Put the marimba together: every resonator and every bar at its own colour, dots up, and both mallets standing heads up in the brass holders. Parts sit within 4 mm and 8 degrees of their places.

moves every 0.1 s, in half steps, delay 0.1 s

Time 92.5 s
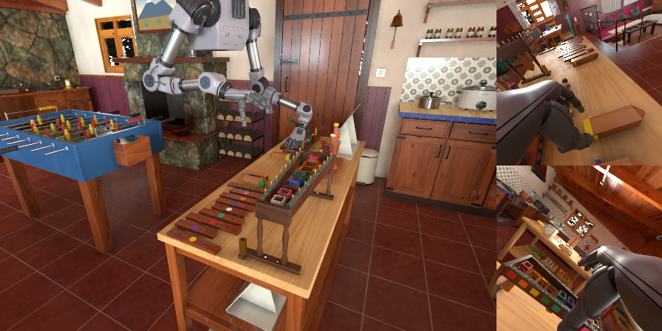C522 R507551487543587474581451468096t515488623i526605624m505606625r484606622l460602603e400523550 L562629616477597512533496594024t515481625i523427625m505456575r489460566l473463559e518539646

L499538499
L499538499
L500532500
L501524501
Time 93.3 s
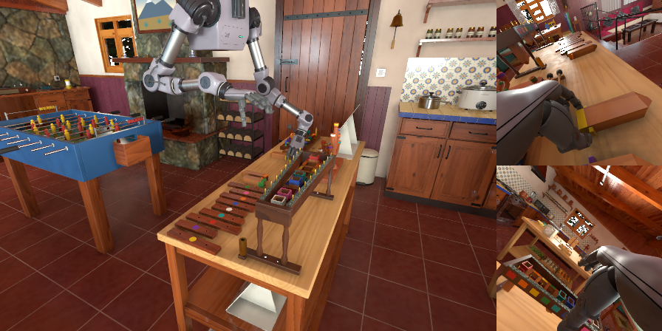C522 R507551487543587474581451468096t515488623i526605624m505606625r484606622l460602603e400523550 L562638616477597512533496594024t515481625i523427625m505456575r489460566l473463559e525538639

Lt500498500i500501500
L500500500500498500500t500495500i500505500
Lt500495500
Lt500495500i500505500
Lt500498500i500501500
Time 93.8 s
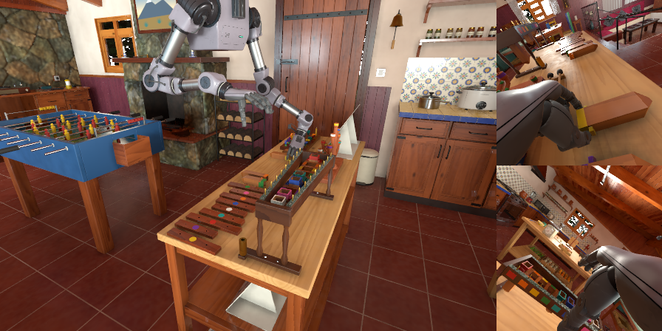C522 R507551487543587474581451468096t515488623i526605624m505606625r484606622l460602603e400523550 L562638616477597512532496595018t515477625i522431626m505456575r489460566l473463559e525538639

Lt500496499i500504499m500500498r500500499
L500498500m500500497r500500497l500499498
L500492500t500494499i499506499m500500497l500500497
L500482500m500500497r500500497
L499464501t501495499m500500497r500499498l500500498
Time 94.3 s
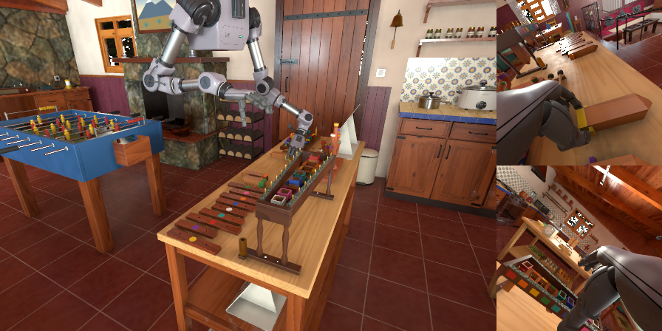C522 R507551487543587474581451468096t515488623i526605624m505606625r484606622l460602603e400523550 L562636615477597512532496595017t514476624i522431626m505456572r489460563l473462556e523538641

L499448501m500500497r500499498
L500434500r500499498l500499499
L500428500
L500432500
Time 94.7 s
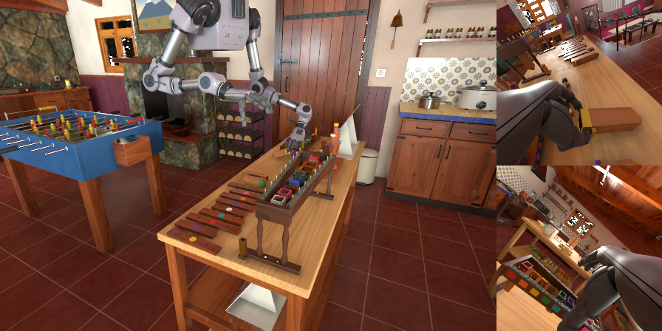C522 R507551487543587474581451468096t515488623i526605624m505606625r484606622l460602603e399523550 L562623616478597512532496595017t515476624i522431626m505456569r488459560l473462555e515539649

L500438500
L500450500
L500462500
L500474500
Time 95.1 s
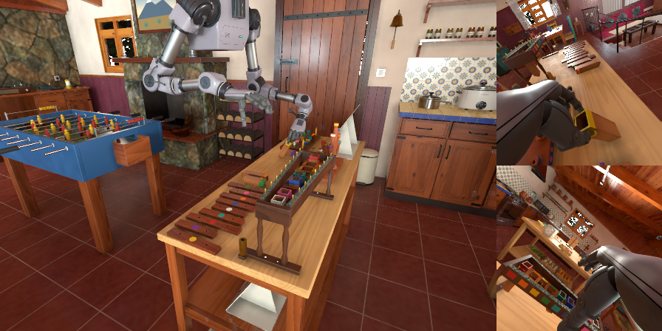C522 R507551487543587474581451468096t515488623i526605624m505606625r484606622l460602603e399523550 L562612616477597512532496595017t515476624i522431626m505456569r488459560l473462555e512538655

L500486500
L500492500
hold
hold
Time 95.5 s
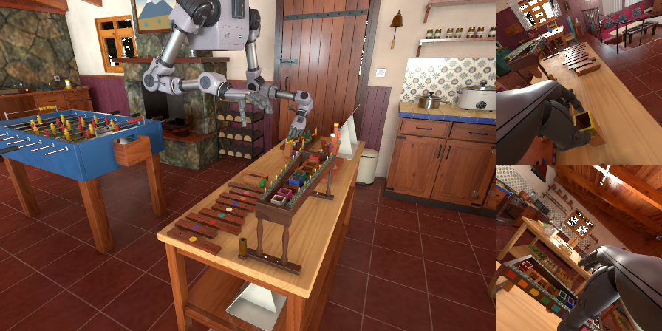C522 R507551487543587474581451468096t515488623i526605624m505606625r484606622l460602603e399523550 L562610616477597512532496595017t515476624i522431626m505456569r488459560l473462555e512538656

hold
L501488499t501493499i499507498m500500498r500500499l500500499
L504474499500496500500t501492499l500499498
L514456495500488500500i499508498m500500497r500499498
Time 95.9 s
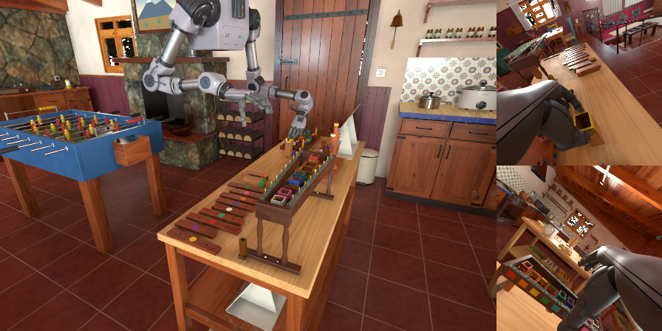C522 R507551487543587474581451468096t515488623i526605624m505606625r484606622l460602603e400523550 L563606615477597511530496595017t514476624i522432625m505456567r488459559l473461554e512537657

L526440490500478500500m500499498l500499498
L536434486499470499500
L537438485500464500500
L539438483499462501500
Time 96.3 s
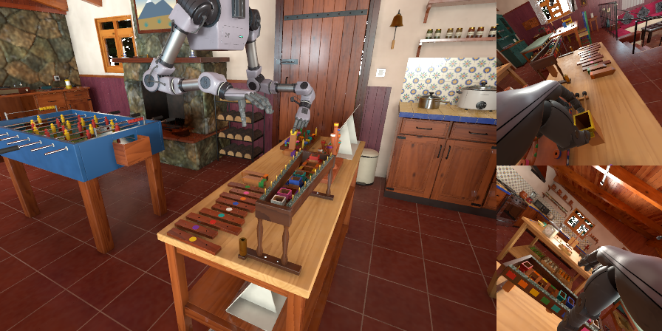C522 R507551487543587474581451468096t515488623i526605624m505606625r484606622l460602603e399523550 L570593612475597506507496600017t514476625i522432625m505455565r488458558l472460552e513535664

L542438483497462500500
L542438486499464499500
L540438485500464500500
L539438483500462500500
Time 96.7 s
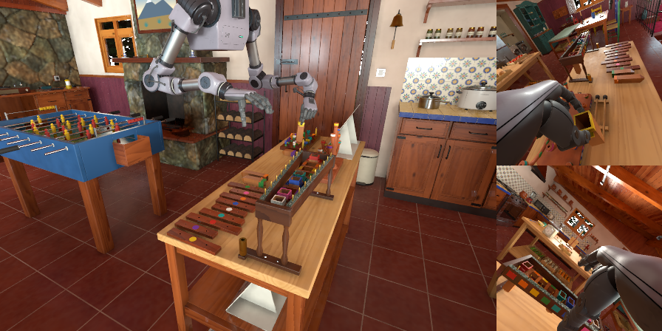C522 R507551487543587474581451468096t515488623i526605624m505606625r484606622l460602603e399523550 L579579608475597499480496598017t514476625i522432625m505455565r488458558l472460552e517531670

L542436483499462499500
L539440483499464499500
L540438482499462499500
L539438483500462500500t502492498m500500499r500500499
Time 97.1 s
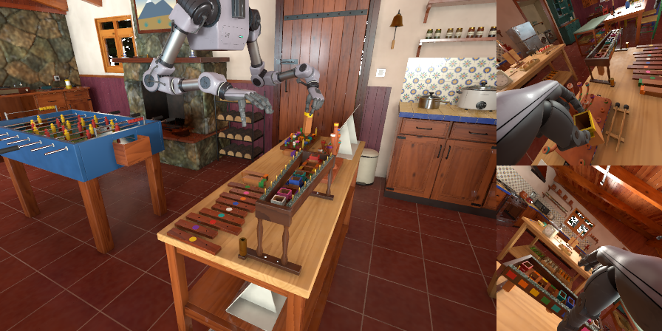C522 R507551487543587474581451468096t515488623i526605624m505606625r484606622l460602603e399523550 L586567605477597492457497590017t514476625i522432625m505455565r488458558l472460552e520529673

L540436485500462500500
L540438485499464499500
L542438483499464499500
L539440483500464500500
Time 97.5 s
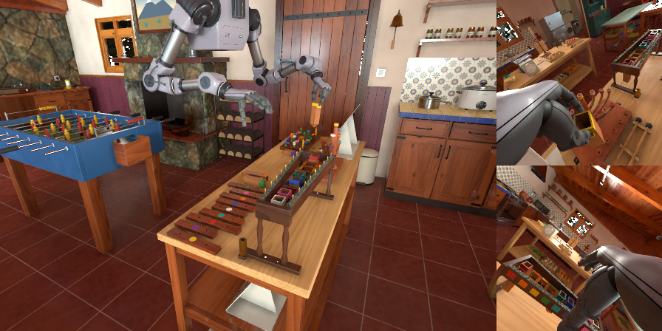C522 R507551487543587474581451468096t515488623i526605624m505606625r484606622l460602603e400523550 L596552601480597485431498573017t515476624i522432625m505455564r488458557l472460552e524529670

L540440482500462500500
L542446481500464500500
L545448481500464500500
L548454478500462500500
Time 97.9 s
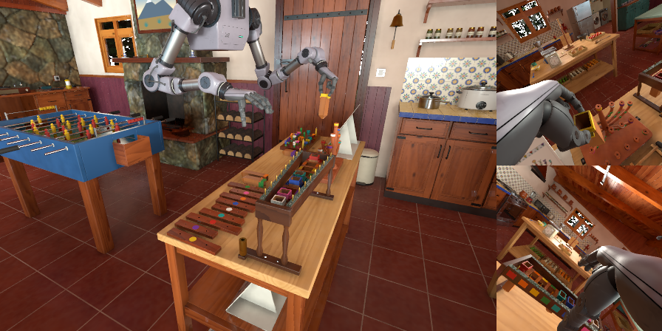C522 R507551487543587474581451468096t515488623i526605624m505606625r484606622l460602603e400523550 L604542597484597480416498554017t515476624i522432625m505455564r488458557l472460552e530533658

L552462477500462500500
L555470474500464500500
L558476474501464499500
L562484473501462499500
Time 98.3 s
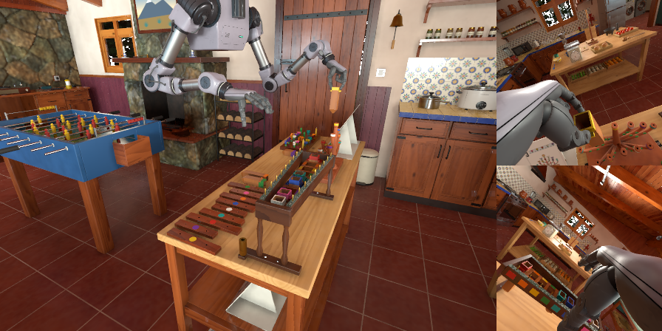C522 R507551487543587474581451468096t515488623i526605624m505606625r484606622l460602603e400523551 L618534591491597475403498526017t515476624i522432625m505455564r488458557l472460552e536534638

L562492470501464499500
L562500470501464499500
L561508472501462499500
L555520477501462499500
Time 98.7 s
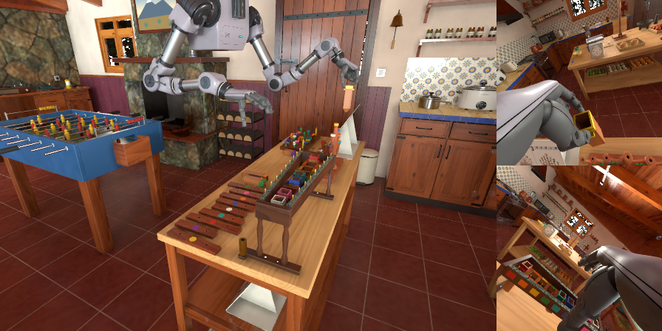C522 R507551487543587474581451468096t515488623i526605624m505606625r484606622l460602603e400523551 L631534585498596474400497498017t515476624i522432625m505455564r488458557l472460552e541531620

L546528479501464499500
L536538483501464499500
L526544487501466499500
L512548492501470499500
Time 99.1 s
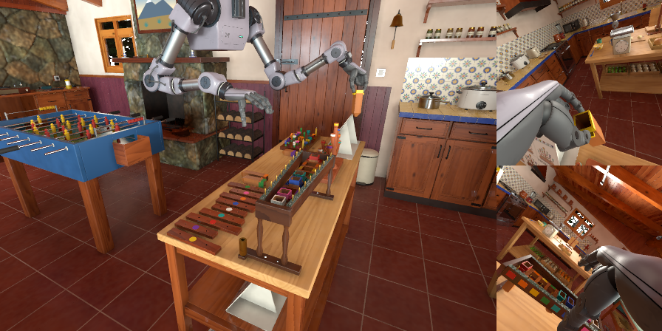C522 R507551487543587474581451468096t515488623i526605624m505606625r484606622l460602603e400523550 L638541582504597474403498475017t515476624i522432625m505455564r488458557l472460552e542529611

L504544496501476499500
L501532499501484499500
L500520500500492500500
L500510500500496500500
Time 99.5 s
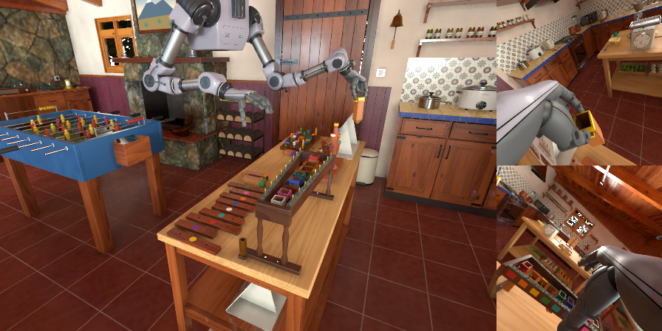C522 R507551487543587474581451468096t515488623i526605624m505606625r484606622l460602603e400523550 L639548582508597475407498463017t515476624i522432625m505455564r488458557l472460552e539529608

hold
L500502500
hold
hold
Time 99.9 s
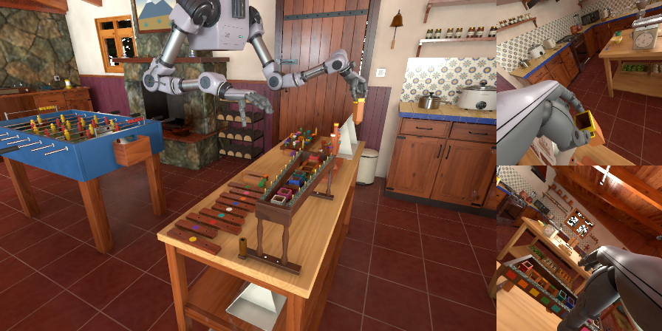C522 R507551487543587474581451468096t515488623i526605624m505606625r484606622l460602603e400523550 L639549582508597476407498462017t515476624i522432625m505455564r488458557l472460552e539530608

hold
B499499497
B497497489
B493494477
B489492464
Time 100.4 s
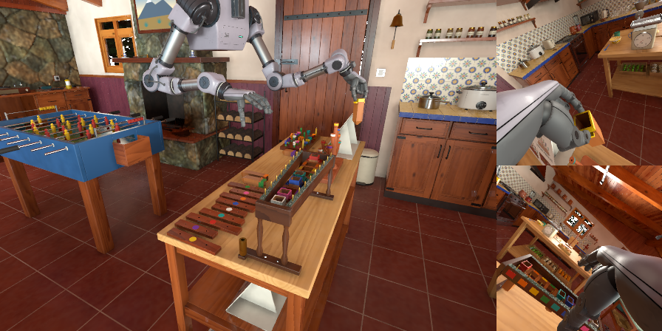C522 R504551486542587473580451466096t515488623i526605624m505606625r484606622l460602603e397523552 L638548578507597475407498464017t515476624i522432625m505455564r488458557l472460552e538530605

B486489453
B483487443
B480485435
B478484428
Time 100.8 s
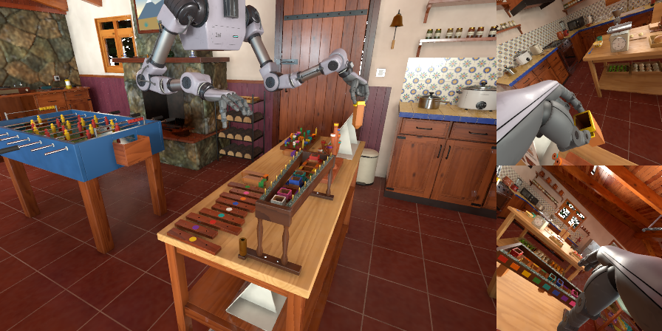C522 R481551480538587467574451455096t515488623i526605624m505606625r484606622l460602603e383523563 L627548552504597475402498479017t515476624i522432625m505455564r488458557l472460552e531529592

B476483423
B476483423
B476483421
L499500501 B477484425
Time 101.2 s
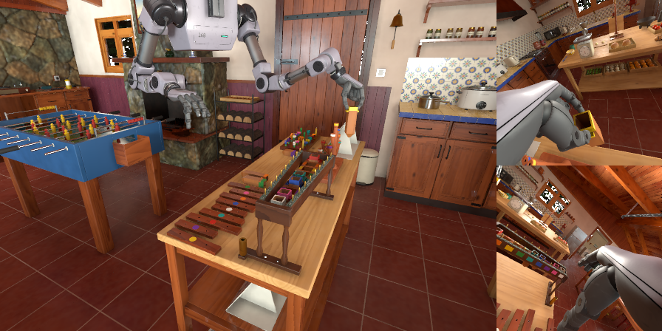C522 R439551479528587459561451438096t515488623i526605624m505606625r484606622l460602603e367523581 L598549511497597475400498504017t515476624i522432625m505455564r488458557l472460552e518529576

L503498500499500499500 B478484427
L499500501 B480485435
B482487440
B485489450
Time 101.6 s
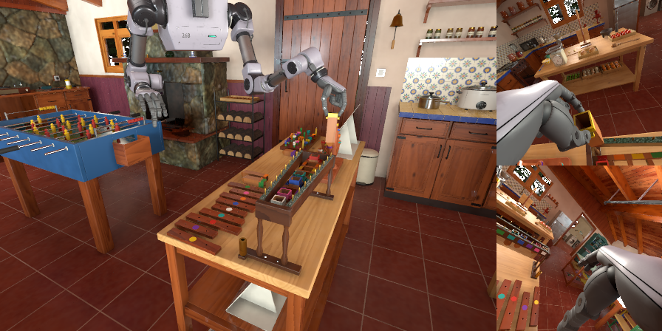C522 R407551486519587454547451427096t515488623i526605624m505606625r484606622l460602603e357523600 L569548485493597476403499524017t515476624i522432625m505455564r488458557l472460552e504530565

B488491461
B492494473
B496497485
hold
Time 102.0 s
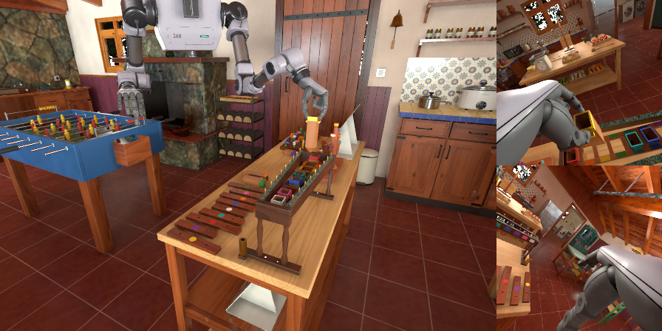C522 R394551491515587453540451423096t515488623i526605624m505606625r484606622l460602603e354523609 L556549476491597476405499532017t515476624i522432625m505455564r488458557l472460552e497530561

hold
hold
hold
hold
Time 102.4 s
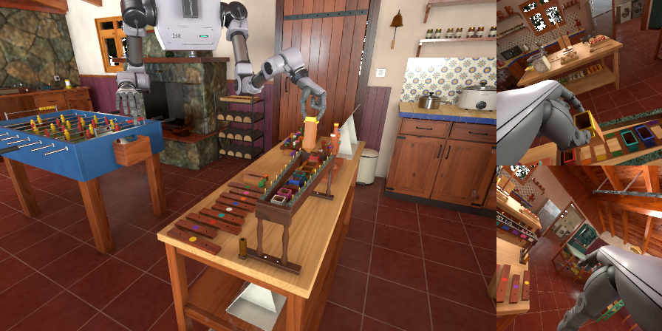C522 R394551491515587453540451423096t515488623i526605624m505606625r484606622l460602603e355523609 L556548476490597476405499532017t515476624i522432625m505455564r488458557l472460552e497530562

L500512500
L501524501501500499500
L501538504504498499500t503492499
L501546504506498497500
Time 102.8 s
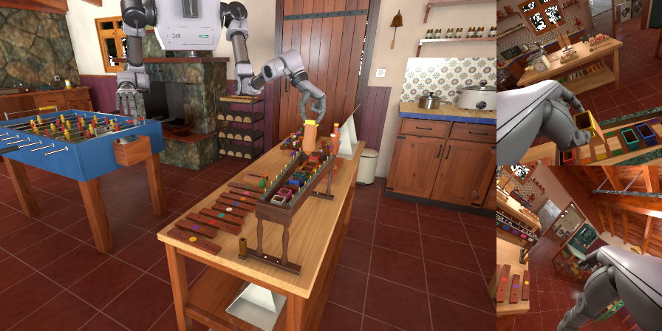C522 R394551491515587453540451423096t515488623i526605624m505606625r484606622l460602603e354523609 L556553476491597477405499532017t515476624i522432625m505455564r488458557l472460552e497530563

L500552503
L500554503504498499500
L503554503503498497500
L501556501503500497500
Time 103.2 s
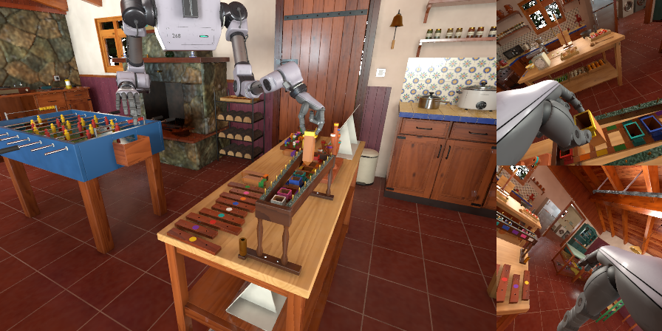C522 R394551491515587453540451423096t515488623i526605624m505606625r484606622l460602603e354523609 L556565477493598481405499531017t516476625i522432625m505455564r488458557l472460552e496531564

L500558500t500492498
L500560500
L500560500
L500558500
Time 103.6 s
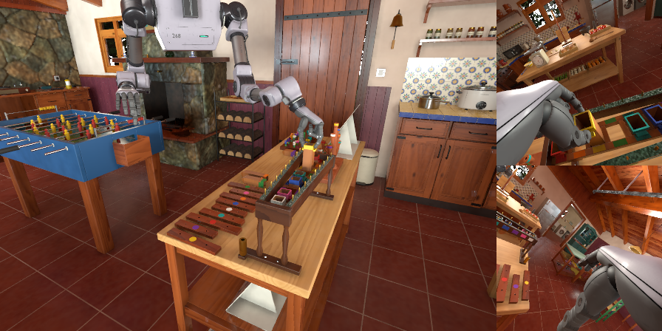C522 R394551491515587453540451423096t515488623i526605624m505606625r484606622l460602603e354523609 L556579477493598482405499531017t515476624i522432625m505455564r488458557l472460552e496532565

L500560500
L501558501
L500546500
L500536500
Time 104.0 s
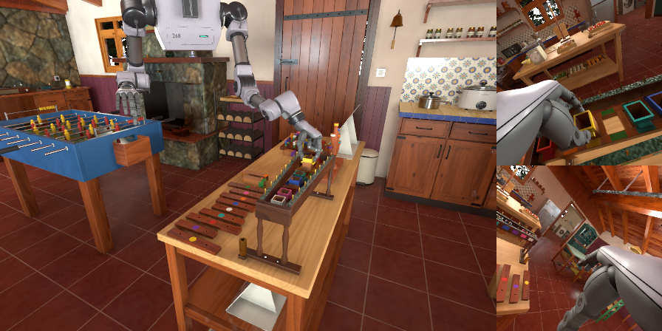C522 R394551491515587453540451423096t515488623i526605624m505606625r484606622l460602603e354523609 L556589477493598482405499531017t515476624i522432625m505455564r488458557l472460552e497532565

L500524500
L500516500
hold
hold
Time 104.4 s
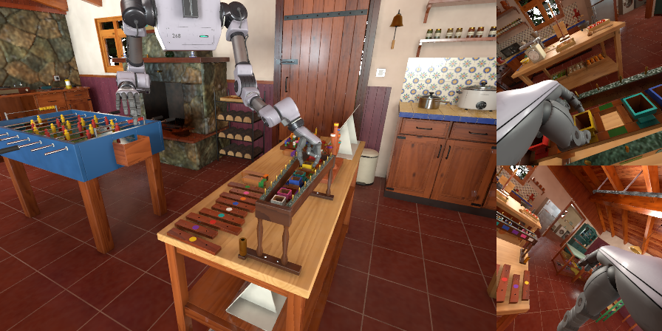C522 R394551491515587453540451423096t515488623i526605624m505606625r484606622l460602603e354523609 L556593477493598481405499531017t515476624i522432625m505455564r488458557l472460552e497531564

L500500500
hold
hold
hold
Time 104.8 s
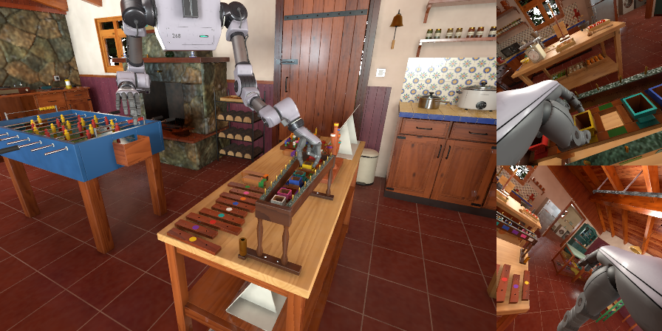C522 R394551491515587453540451423096t515488623i526605624m505606625r484606622l460602603e354523609 L556593477493598481405499531017t515476624i522432625m505455564r488458557l472460552e497531564

hold
L503500500
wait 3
Lt501496499i500504499
Lt500501500i500501500
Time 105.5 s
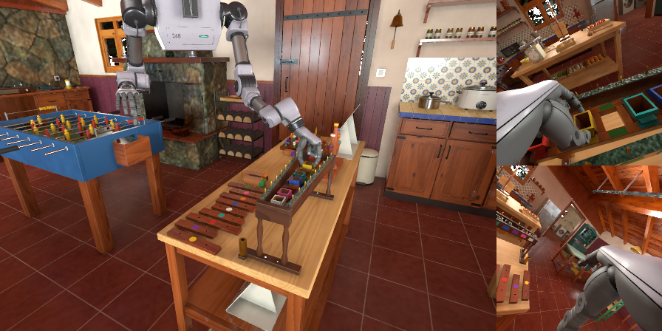C522 R394551491515587453540451423096t515488623i526605624m505606625r484606622l460602603e354523609 L557593477493598481405499531019t515477624i522431626m505455564r488458557l472460552e498531564

Li500499500
hold
Lt500501500i500499500
Li500499500
Lt500504500i500497500
Lt500503500
Li500497500m500501503r500501503l500501502
Lm500501506r500501505l500501504
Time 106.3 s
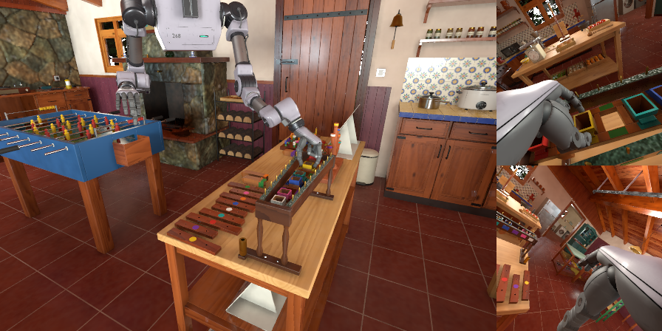C522 R394551491515587453540451423096t515488623i526605624m505606625r484606622l460602603e354523609 L557593477493598481405499531024t515481624i523428626m505455564r488458557l472460552e497531564

L500492500m500500506r500501505l500501505
L499480501m500500506r500501505l500501504
L499458501m500500504r500501504l500501503
L500434500500502500500m500500503l500501502
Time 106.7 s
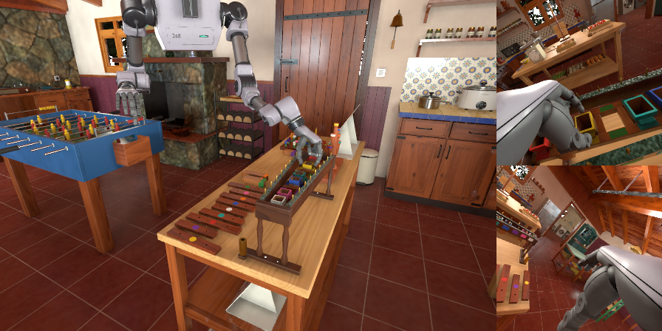C522 R394551491515587453540451423096t515488623i526605624m505606625r484606622l460602603e354523609 L556590477493598481405499531025t515481624i523427626m505456572r489460564l473462558e497532565

L494430508500512500500m500500502
L480454526501526501500r500500501l500500501
L470478544501536501500
L462492551500538503500
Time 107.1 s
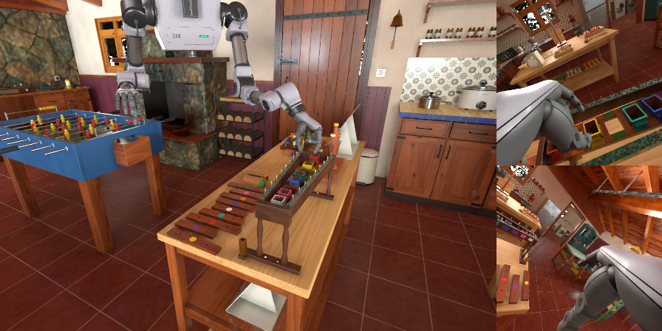C522 R394551491515587453540451423096t515488623i526605624m505606625r484606622l460602603e354523609 L553578482490598483411499546025t515481624i523426626m505456574r489460566l473462559e495535573

L459496553500540503500
L459500556500540503500
L459504556500538503500
L459510553500538503500
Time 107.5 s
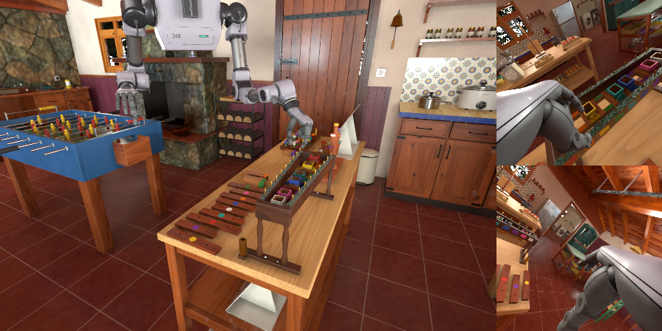C522 R394551491515587453540451423096t515488623i526605624m505606625r484606622l460602603e354523609 L545577493485598486426498567025t515481624i523426626m505456574r489460566l473462559e493540588

L462518551503538503500
L464524549503540503500
L465532545500540503500
L467538544500538503500
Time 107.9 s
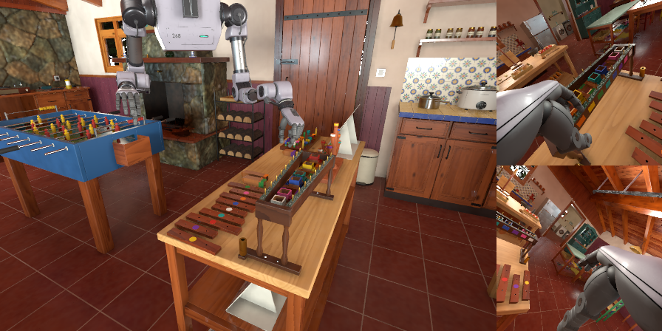C522 R394551491515587453540451423096t515488623i526605624m505606625r484606622l460602603e354523609 L536582505480598492451497587025t515481624i523426626m505456574r489460566l473462559e494541600

L470544541500538503500
L473548536500538503500
L473556536500538503500
L474558534500538503500
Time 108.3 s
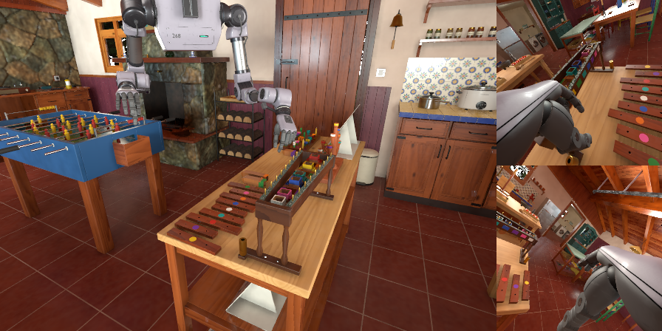C522 R394551491515587453540451423096t515488623i526605624m505606625r484606622l460602603e354523609 L530591512478598498474497596025t515481624i523426626m505456574r489460566l473462559e496541608

L476560533500538503500
L477560532500538503500
L475560531500538503500
L475558531500538503500
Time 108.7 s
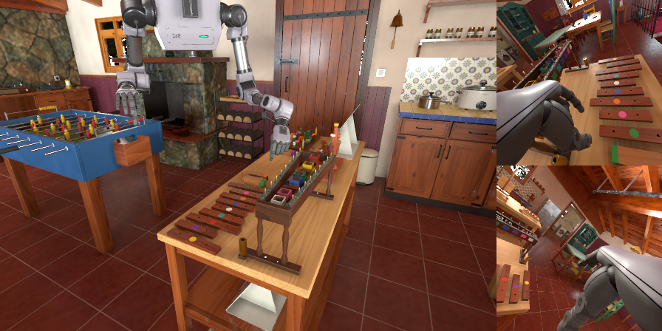C522 R394551491515587453540451423096t515488623i526605624m505606625r484606622l460602603e354523609 L524604520477597504502496600025t515481624i523426626m505456574r489460566l473462560e499540610

L476562533501538501500
L477562529501536501500
L481562523500528503500
L488558514499516501500
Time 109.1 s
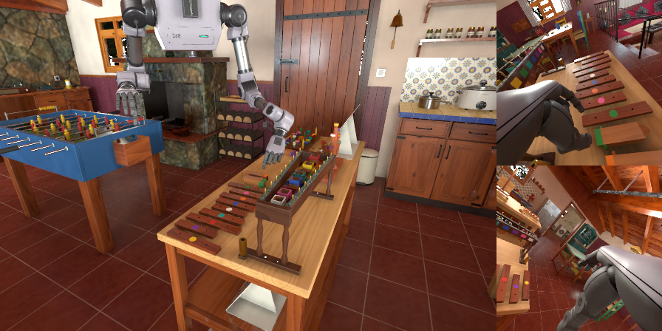C522 R394551491515587453540451423096t515488623i526605624m505606625r484606622l460602603e355523609 L519617526477597511529496596025t515481624i523426626m505456574r489460566l473462560e501540606

L497544506500506500500
L499528501
L500512500
hold
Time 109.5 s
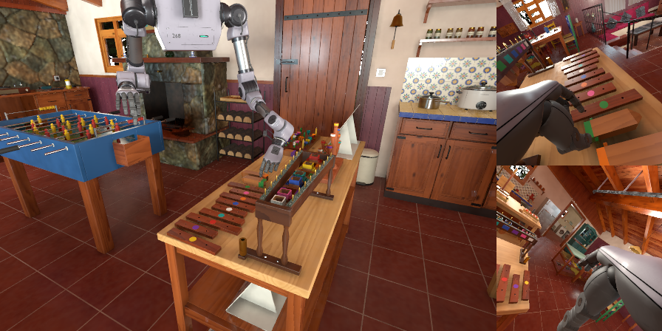C522 R394551491515587452540451423096t515488623i526605624m505606625r484606622l460602603e355523609 L518625527477597512533496594025t515481624i523426626m505456574r489460566l473462560e501540603

hold
hold
L501510501
L501522501
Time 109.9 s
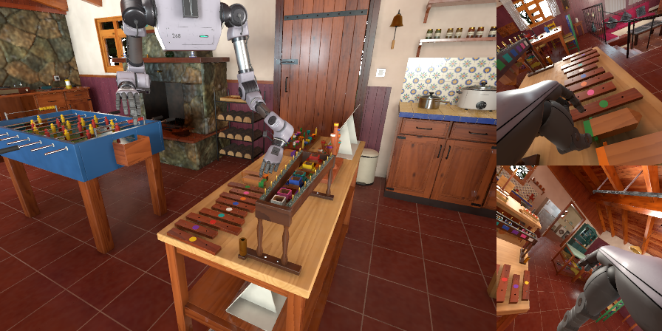C522 R394551491515587453540451423096t515488623i526605624m505606625r484606622l460602603e354523609 L518626528477597512533496594025t515481624i523426626m505456574r489460566l473462560e501540603

L501532501
L501538501
L500538503
L500532500
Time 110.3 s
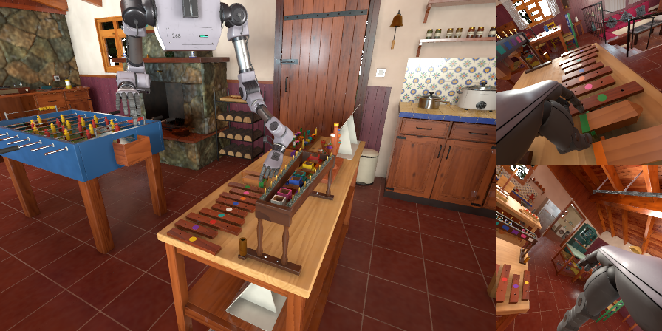C522 R394551491515587452540451423096t515488623i526605624m505606625r484606622l460602603e355523609 L519635528477597512533496594025t515481624i523426626m505456574r489460566l473462560e502540597

L500526500
L500518500
L500510500
hold
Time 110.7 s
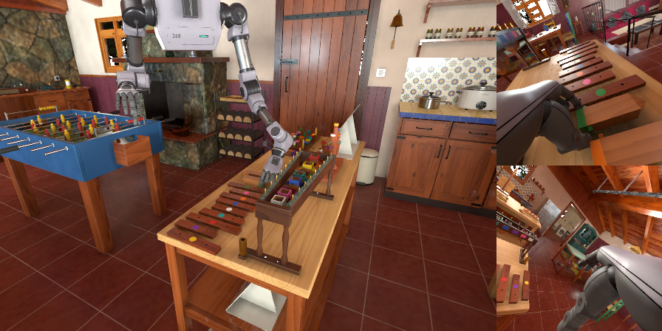C522 R394551491515587453540451423096t515488623i526605624m505606625r484606622l460602603e355523609 L519638528477597512533496594025t515481624i523426626m505456574r489460566l473462560e503539594

hold
Lt501498500i500502500
Lt500495500i499505500
hold
Lt500496500i500505500
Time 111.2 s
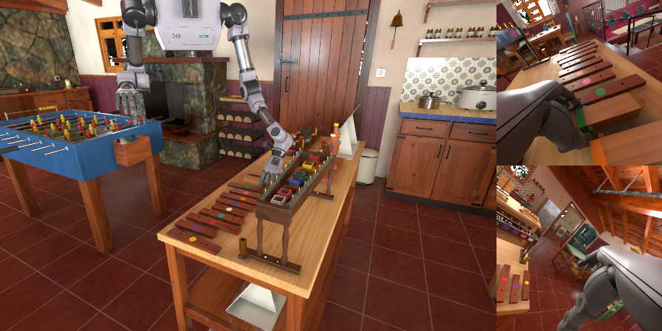C522 R394551491515587453540451423096t515488623i526605624m505606625r484606622l460602603e354523609 L519638528477597512533496594019t515477624i523430626m505456574r489460566l473462560e503539594

Lt500496500i499506500
Lt501497499i500504499m500500499r500500499l500500499
L500498500i500504498m500500497r500500497l500500498
L500492500t501496499l500500497
L500484500i500503499m500500497r500500497
L500468500m500500497r500499498l500500498
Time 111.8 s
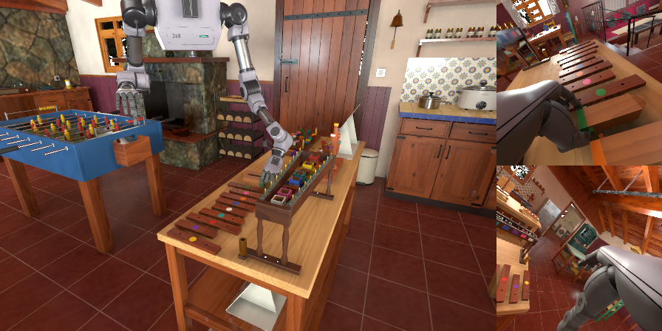C522 R394551491515587453540451423096t515488623i526605624m505606625r484606622l460602603e354523609 L519637528477597512533496594018t515477624i522432625m505456572r489460563l473462557e503539595

L500450500
L501440501
L500432500
L500434500
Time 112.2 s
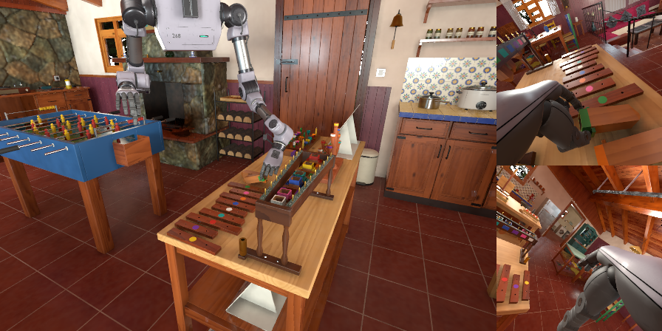C522 R394551491515587453540451423096t515488623i526605624m505606625r484606622l460602603e354523609 L519626528478597512533496594018t515477624i522431625m505456569r489459562l473462556e501540605

L500444500
L500454500t500497500m500500499r500500499l500499499
L500464500
L500478500
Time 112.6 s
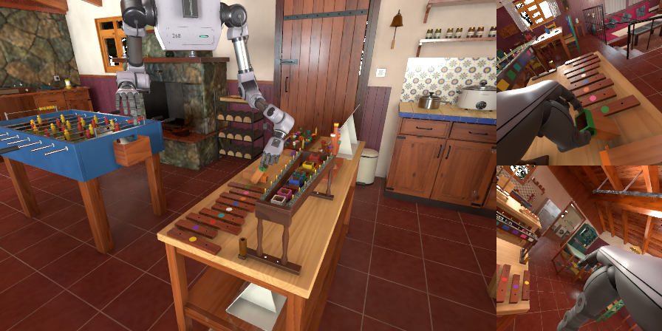C522 R394551491515587453540451423096t515488623i526605624m505606625r484606622l460602603e354523609 L519614528478597512533496594018t515477624i522432625m505456568r489459561l473462555e501540610

L500486500
hold
hold
hold
